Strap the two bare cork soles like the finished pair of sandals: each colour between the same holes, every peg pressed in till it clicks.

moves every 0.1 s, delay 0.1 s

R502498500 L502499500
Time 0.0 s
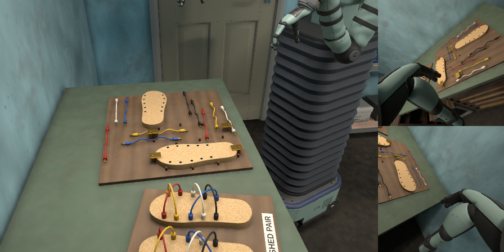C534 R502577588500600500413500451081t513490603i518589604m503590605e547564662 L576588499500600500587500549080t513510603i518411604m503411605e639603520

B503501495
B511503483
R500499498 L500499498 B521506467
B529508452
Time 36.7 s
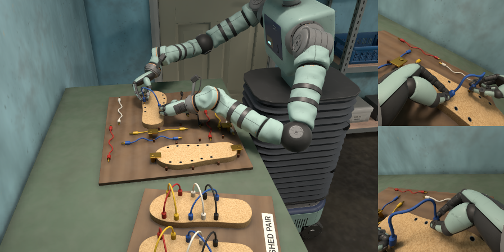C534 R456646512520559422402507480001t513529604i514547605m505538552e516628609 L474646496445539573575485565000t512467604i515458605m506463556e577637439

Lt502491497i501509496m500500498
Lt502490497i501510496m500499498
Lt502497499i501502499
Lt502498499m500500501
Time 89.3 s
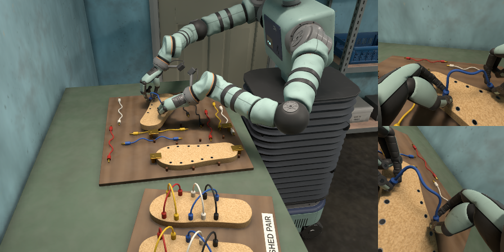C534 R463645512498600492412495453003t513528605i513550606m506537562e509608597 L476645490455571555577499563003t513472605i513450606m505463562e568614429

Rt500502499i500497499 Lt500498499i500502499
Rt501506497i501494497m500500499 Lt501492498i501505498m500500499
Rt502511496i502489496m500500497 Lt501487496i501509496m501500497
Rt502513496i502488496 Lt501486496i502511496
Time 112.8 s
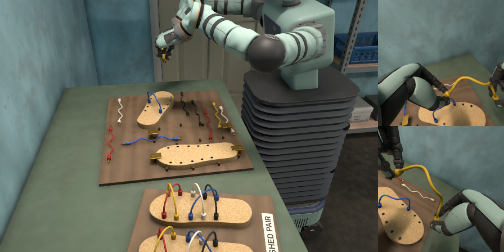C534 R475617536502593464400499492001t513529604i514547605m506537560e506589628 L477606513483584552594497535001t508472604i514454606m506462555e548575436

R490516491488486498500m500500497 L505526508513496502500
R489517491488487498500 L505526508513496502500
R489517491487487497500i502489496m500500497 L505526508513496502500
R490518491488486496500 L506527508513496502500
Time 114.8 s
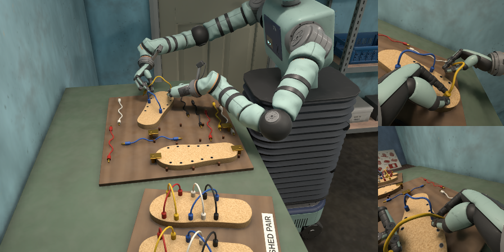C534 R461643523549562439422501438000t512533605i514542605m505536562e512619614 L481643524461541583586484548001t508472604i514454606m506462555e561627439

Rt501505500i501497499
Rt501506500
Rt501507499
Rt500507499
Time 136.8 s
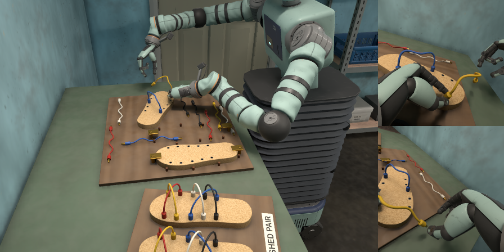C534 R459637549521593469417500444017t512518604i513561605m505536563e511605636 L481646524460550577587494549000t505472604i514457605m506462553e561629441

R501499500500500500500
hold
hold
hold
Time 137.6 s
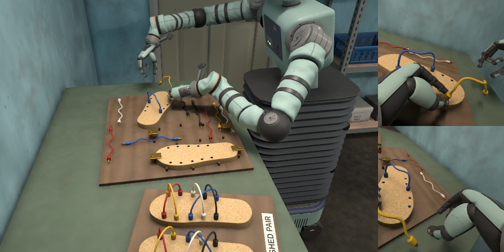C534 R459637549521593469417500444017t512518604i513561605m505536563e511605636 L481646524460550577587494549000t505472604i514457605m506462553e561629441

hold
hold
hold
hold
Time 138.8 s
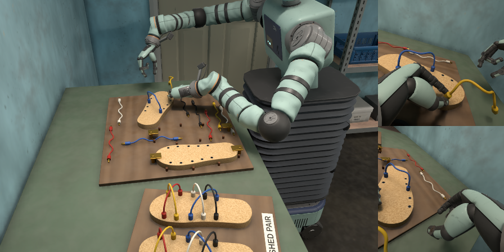C534 R459637548521593469417500444017t512518604i513561605m505536563e511605636 L481646524460550577587494549000t505472604i514457605m506462553e561629441

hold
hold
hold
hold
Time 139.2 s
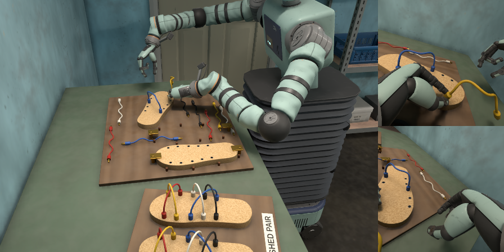C534 R459637548521593469417500444017t512518604i513561605m505536563e511605636 L481646524460550577587494549000t505472604i514457605m506462553e561629441

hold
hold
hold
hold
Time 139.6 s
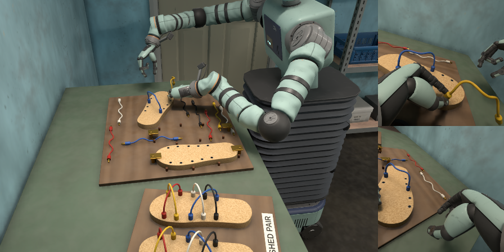C534 R459637548521593469417500444017t512518604i513561605m505536563e511605636 L481646524460550577587494549000t505472604i514457605m506462553e561629441

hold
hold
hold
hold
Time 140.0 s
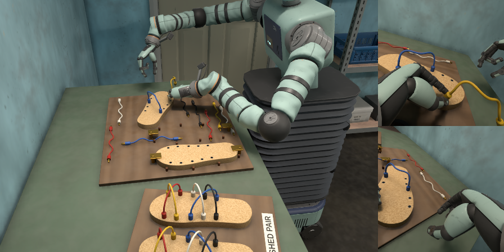C534 R459637548521593469417500444017t512518604i513561605m505536563e511605636 L481646524460550577587494549000t505472604i514457605m506462553e561629441

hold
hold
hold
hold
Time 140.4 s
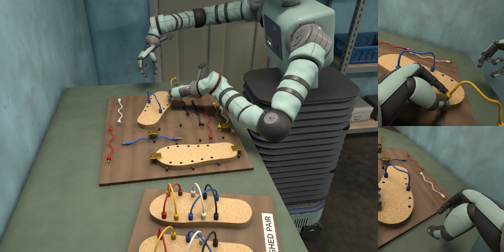C534 R459637548521593469417500444017t512518604i513561605m505536563e511605636 L481646524460550577587494549000t505472604i514457605m506462553e561629441

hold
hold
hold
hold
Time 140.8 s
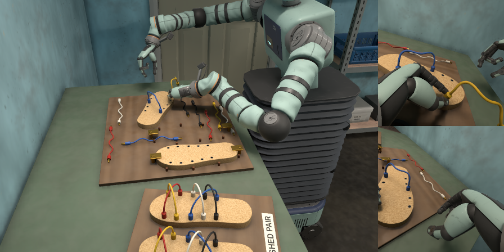C534 R459637548521593469417500444017t512518604i513561605m505536563e511605636 L481646524460550577587494549000t505472604i514457605m506462553e561629441

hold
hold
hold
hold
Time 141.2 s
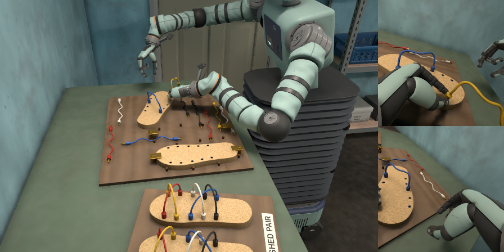C534 R459637548521593469417500444017t512518604i513561605m505536563e511605636 L481646524460550577587494549000t505472604i514457605m506462553e561629441

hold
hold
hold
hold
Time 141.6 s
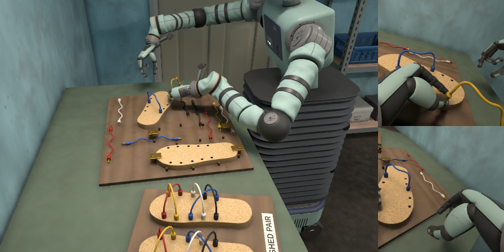C534 R459637548521593469417500444017t512518604i513561605m505536563e511605636 L481646524460550577587494549000t505472604i514457605m506462553e561629441

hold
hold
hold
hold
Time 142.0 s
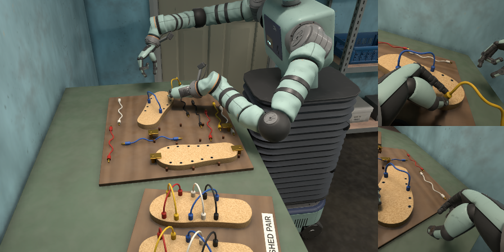C534 R459637548521593469417500444017t512518604i513561605m505536563e511605636 L481646524460550577587494549000t505472604i514457605m506462553e561629441

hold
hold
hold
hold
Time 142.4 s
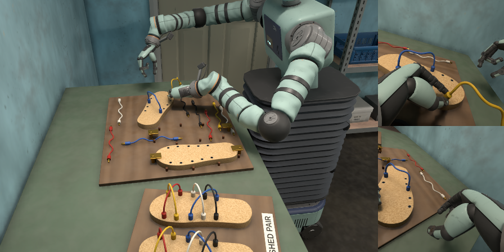C534 R459637548521593469417500444017t512518604i513561605m505536563e511605636 L481646524460550577587494549000t505472604i514457605m506462553e561629441

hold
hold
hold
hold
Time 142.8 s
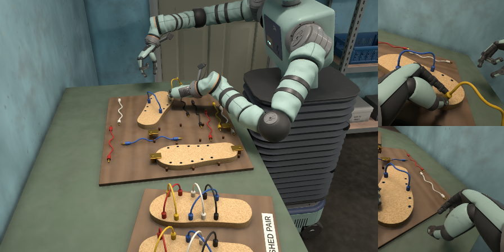C534 R459637548521593469417500444017t512518604i513561605m505536563e511605636 L481646524460550577587494549000t505472604i514457605m506462553e561629441

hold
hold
R500498500
R499497500 L500499500501500499500
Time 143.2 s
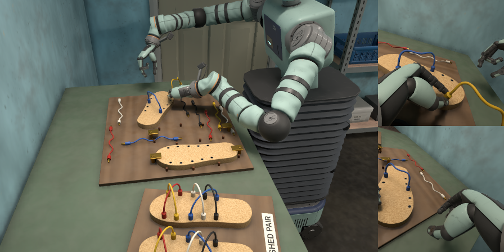C534 R459637548521593469417500444017t512518604i513561605m505536563e510605636 L481646524460550577587494549000t505472604i514457605m506462553e561629441

R498495500 L499499499501500498500
R497495500 L498499499501500498500
R496495500 L499499499501500498500
R497495500 L499499498501500498500t506488497i501509496
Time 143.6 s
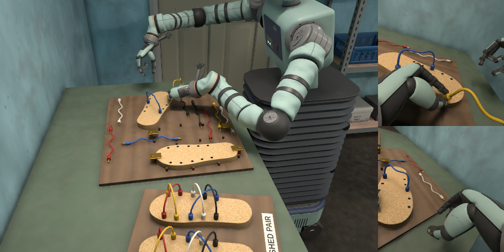C534 R457636548521593469417500444017t512518604i513561605m505536563e510604635 L481647523461549578587490549000t504468603i515462604m506462553e560628440

R498495501 L500499498501500498500t508497500i500501500
R499496501 L500500499501500498500t507497500i500501500
L500500500501500499500t507496499i501503498
Lt507492499i501505498
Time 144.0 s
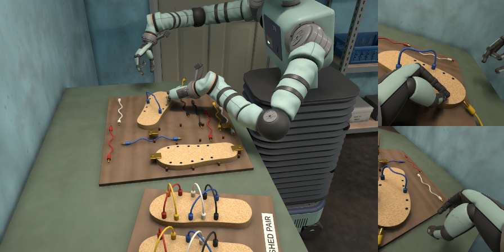C534 R456634548521593469417500444017t512518604i513561605m505536563e510603634 L480647523463549579586487549000t507463602i515466602m506462553e560627440

hold
Lt506493498
Lt505503502i498495502
Li498495502m500501503
Lt504503502i499495502m500501505
Lt504502501m500501506
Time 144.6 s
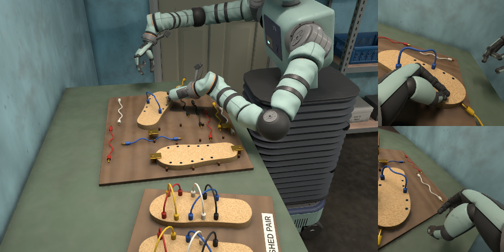C534 R456634548521593469417500444017t512518604i513561605m505536563e510603634 L480647523463549579586487549000t507463603i515463603m506463554e560627440

Lt504503501i500495502m500500505
Lm500500504
Li500496502
Lt504502500i501497501
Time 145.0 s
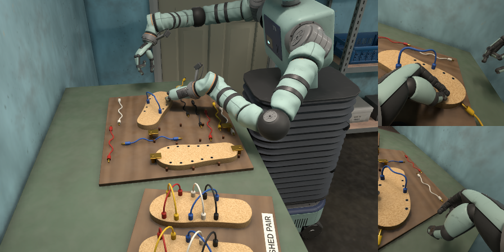C534 R456634548521593469417500444017t512518604i513561605m505536563e510603634 L480647523463549579586487549000t507463603i516463604m506464561e560627440

Lt504500500i501498501
Li501498501m500500498
Lt503500500
Lm500500498
Lt502502501i500497501
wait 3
Li501496501
hold
Lm500500501
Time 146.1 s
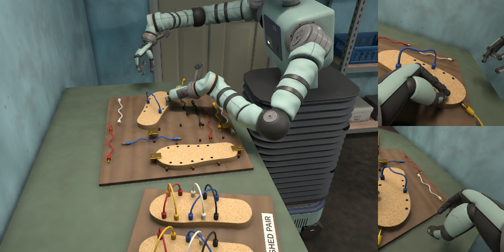C534 R456634548521593469417500444017t512518604i513561605m505536563e510603634 L480647523463549579586487549000t508463602i517463604m506464560e560627440

Lt502502500
hold
Lt502501500
Lt502500500i501497501m500500499
R501498501
R501496505t500504499i500496499m500500499 L501497501497502499500t502505501i501493503m500499500
R501493510499501501500t500501500i500498500m500501500 L500496502494504498500t502512502i500484504m500500502
R500490516498501501500t500504500i500496500m500500499 L499495504491506496500t502516502i500479504m500500503
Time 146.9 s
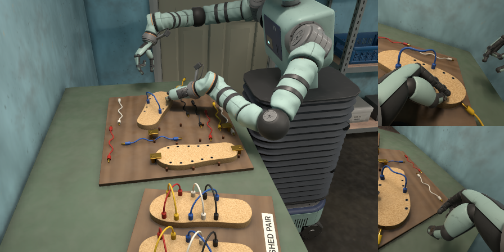C534 R456634550521593469417500444015t512520604i513559605m505536562e510603636 L480647523465552578587487547000t508465602i518462604m506463559e558625439

R499487521497501501500t501507499i501493499m500500498 L500494505488508495500i499482502
R499485524497502502500t500499500i500501500m500500501 L500492506485509495500t501507501i498488500
R499484526497502502500t500497501m500500501 L499492506484509495500t501502500i497493498
R499485526497501501500 L499492506484509495500t501500500
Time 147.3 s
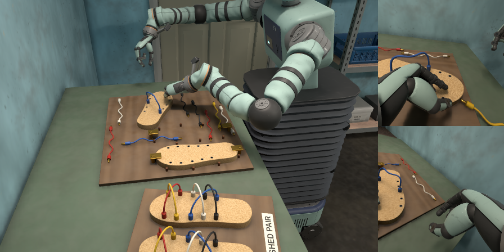C534 R455628559517592464416495446011t513523604i513556605m505536562e514601645 L480645525479568570592489539012t510479604i516444608m506464562e549614440

R499484525497501501500 L500493506484509496500t501500500i498499499
R499484526497502502500 L500494507484510496500
R499484526497502502500 L500494507484510496500t501500500
R499485525497501502500 L500495507484509497500i499501499
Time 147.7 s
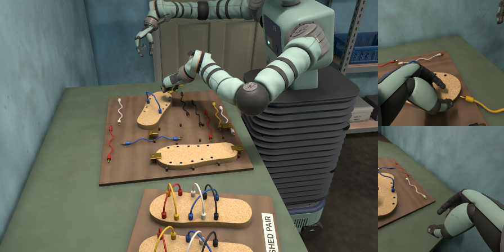C534 R454622571514590460415490449015t513520605i513559605m505536562e518599654 L480644527493585553596491527013t511479604i514442606m506464562e540605445

R499485525497501502500 L500496508484509498500t502499500
R499484525497502502500 L500497508484509498500
R499484525497502502500 L500497508483508499500e482484520
R499484525497501502500 L501497508483508500500
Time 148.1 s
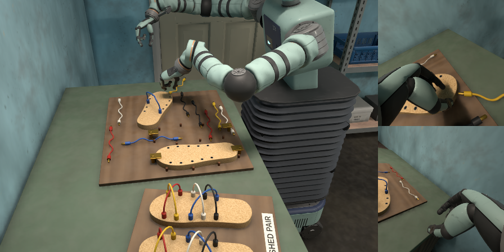C534 R453616582510589455414485451015t513520605i513559605m505536562e523597661 L480643530502595530599493516012t513478604i513444605m506464562e532598453

R500485525497501501500 L501498508484509500500
R499485524497502501500 L500498508484509500500
R499485524498502502500 L501498508484508501500
R499485524498501502500 L501498508484508501500
